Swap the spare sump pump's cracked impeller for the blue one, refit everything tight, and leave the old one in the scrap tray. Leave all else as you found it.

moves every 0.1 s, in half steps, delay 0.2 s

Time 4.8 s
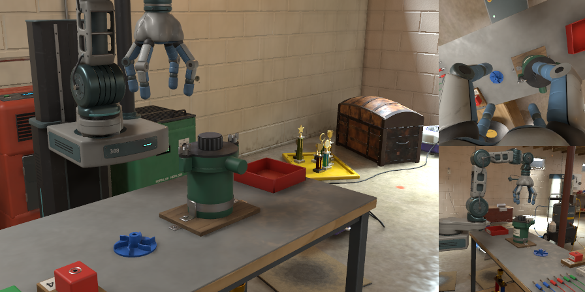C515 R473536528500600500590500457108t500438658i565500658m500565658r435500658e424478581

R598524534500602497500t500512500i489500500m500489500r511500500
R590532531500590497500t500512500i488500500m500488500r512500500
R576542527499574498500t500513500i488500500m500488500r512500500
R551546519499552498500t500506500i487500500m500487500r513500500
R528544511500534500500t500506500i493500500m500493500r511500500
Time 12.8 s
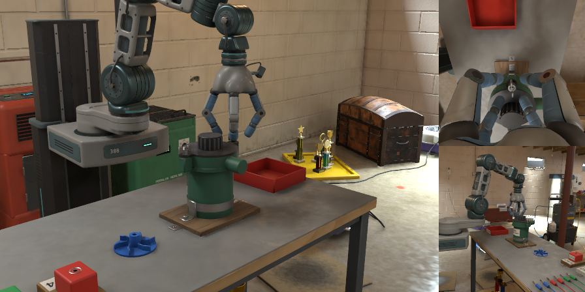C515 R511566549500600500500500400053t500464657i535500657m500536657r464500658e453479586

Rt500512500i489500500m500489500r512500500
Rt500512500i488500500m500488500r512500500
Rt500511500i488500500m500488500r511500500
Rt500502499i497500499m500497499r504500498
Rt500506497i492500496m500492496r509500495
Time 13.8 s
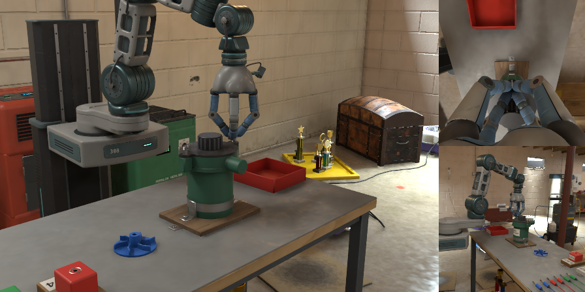C515 R511566549500600500500500400008t500487656i514500656m500514656r487500656e453479586

Rt500506498i491500496m500491495
hold
Rt500506497m500490495r511500494
Ri490500495
R500498500t500507497r512500494
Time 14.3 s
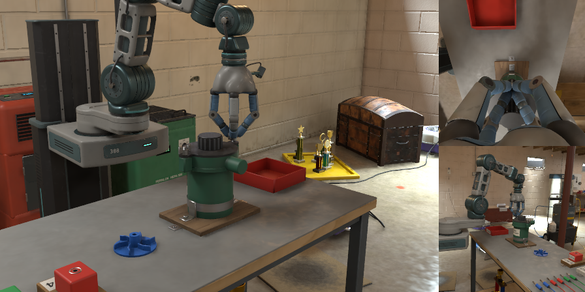C515 R511566549500600500500500400008t500487656i514500656m500514656r487500656e453479586

R500490500t500507497
R500480500i489500494m500489494r512500493
R499468498t500507496
R503458500r513500493
R520462504m500488494
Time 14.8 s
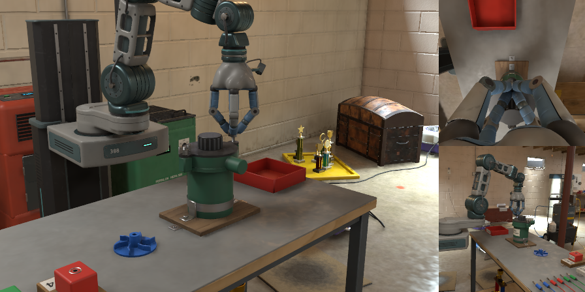C515 R511564549500600500500500400007t500487656i514500656m500514656r488500656e452479586

R545472509i488500494r513500493
R574492515
R594514520
R599542520
R591568520
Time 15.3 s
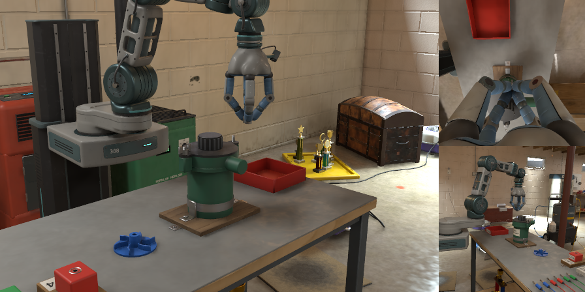C515 R523557551500600500500500400007t500488656i513500656m500513656r488500656e458480586

R574592516
R554606511
R538614507
R524618506
R514616504
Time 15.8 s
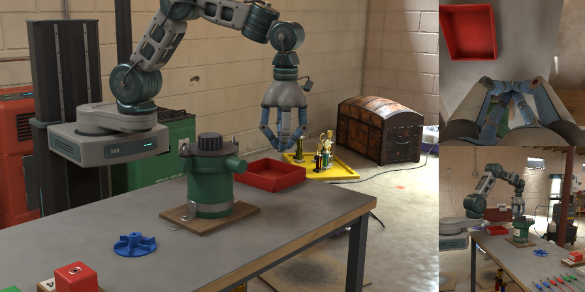C515 R543578555499600500500500400007t500488656i513500656m500513656r488500656e479490584

R507608502
R500588500
R499566498
R499540498
R500520500
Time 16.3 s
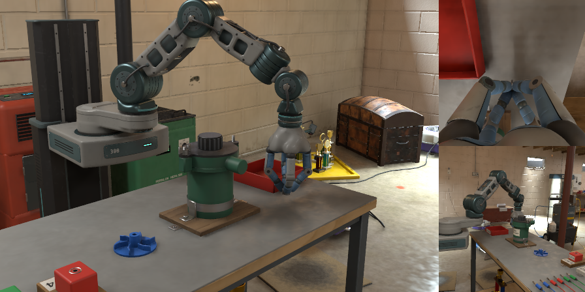C515 R546606556499600500500500400007t500488656i513500656m500513656r488500656e490500580

R497516500t500503499i495500498m500495498r506500497
Rt500501500i498500499m500498499r503500499
Ri499500499m500499499
Ri498500499m500498499
Rt500502499r504500498
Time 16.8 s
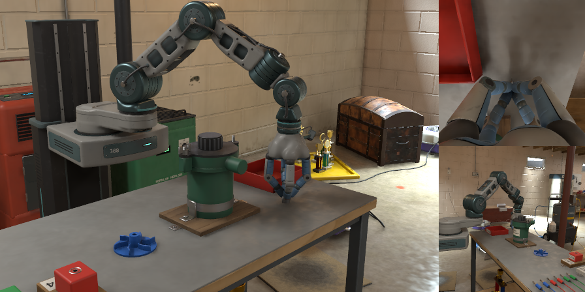C515 R546608556501600500500500400004t500488656i511500655m500512655r489500656e492502580

R499508498t500501500i499500500m500499500r501500500
R499506498t500499500i501500500m500501500r499500500
R499506498t500497500i503500500m500503500r497500500
R499502498t500495500i505500500m500505500r495500500
R499486498t500480501i520500502m500520502r480500501
R497464500t500474501i528500502m500528502r472500501
R494436500t500482501i520500502m500519502r479500501
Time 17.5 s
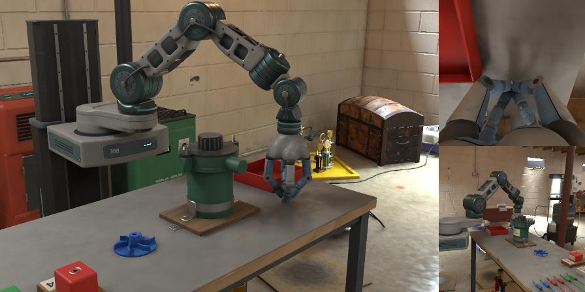C515 R546608556500600500500500400010t500485656i514500655m500514655r487500656e492502580

R493414498t500494500i508500500m500508500r491500500
R484398493t500501500
R471388488i499500500m500499500r501500500e444458503
R455388481
R440394473
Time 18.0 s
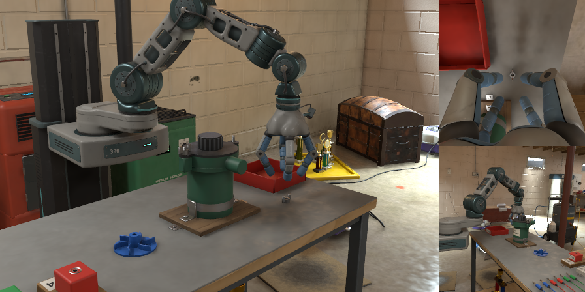C515 R544590555500600500500500400054t500463657i537500657m500536657r463500657e484494582

R426408469
R413422464
R401440459
R393452455
R389466453
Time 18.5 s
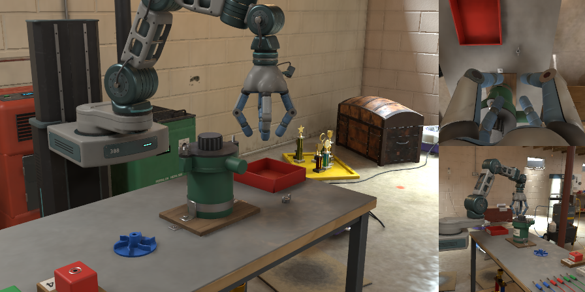C515 R530566549501600499500499400053t500464657i536500657m500536657r463500657e465483583

R386476453501500502500
R385486452
R383494453
R386502453
R390512455
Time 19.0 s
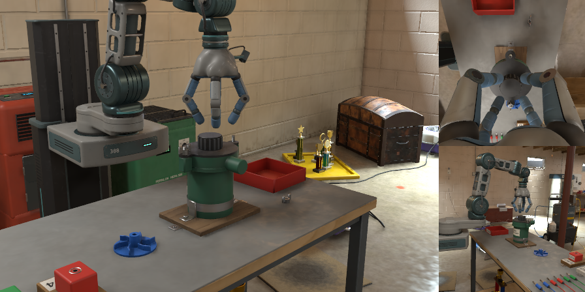C515 R501555537501600500500500400053t500464657i536500657m500536657r463500657e444478583

R411532463
R438548474
R470552486
R492544497
R500524500
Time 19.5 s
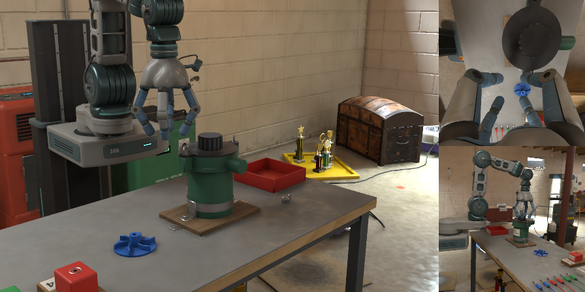C515 R472561526501600500500500400053t500464657i536500657m500536657r463500657e431478582

R501508502
hold
hold
R493500480
R489498459
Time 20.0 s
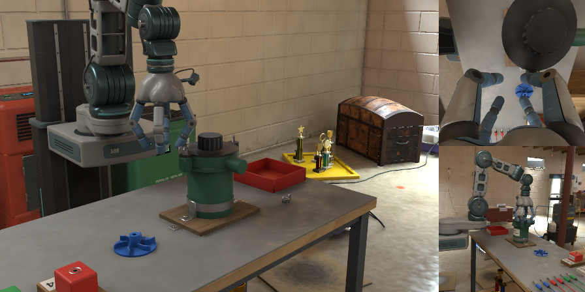C515 R471567525500600500500500400053t500464657i536500657m500536657r463500657e432478581

R504500452
R524500461
R543500479
R548500501i503500501
R539500527
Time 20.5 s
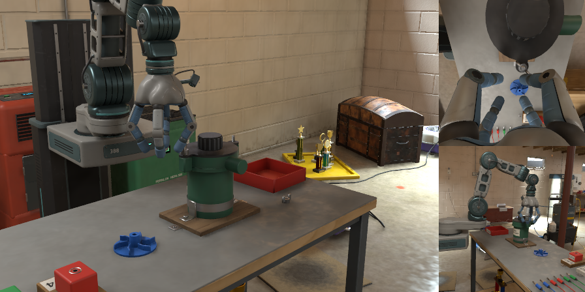C515 R473567516500600500500500400053t500464657i533500656m500536657r463500657e435479574

R522500544i505500501
R496500548i505500501
R474500541i504500501
R457500521i502500501
R452500496i499500500
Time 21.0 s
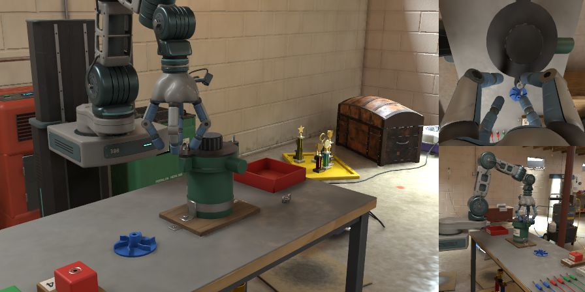C515 R478567524500600500500500400053t500464657i538500658m500536657r464500657e437479578

R460500471i497500500
R478500456i494500499
R503500448i493500499
R525502452i495500499
R544500478i499500500
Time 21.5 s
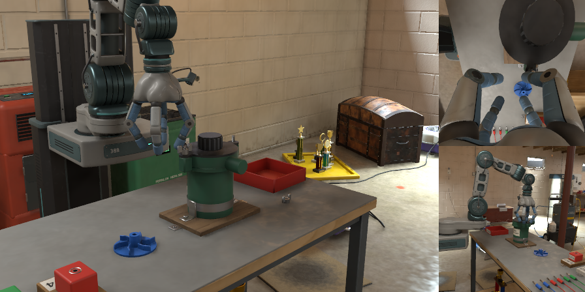C515 R470567521500600500501500400053t500464657i537500658m500536657r464500657e432478579

R549500505
R540500529i504500501
R522500544i505500501
R495500546i506500501e478492530
R471500540i505500501
